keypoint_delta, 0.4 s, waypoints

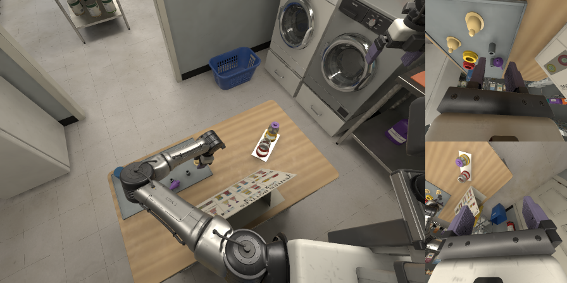R 518 418 514, 0 100 0, 99 0 -13, 94. L -97 874 379, -37 92 -13, 33 0 -94, 39. Base. Camera 1002, -3 87 49, 100 4 0

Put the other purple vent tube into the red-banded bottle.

R500500500 L371528448571515510533515488 B500500500
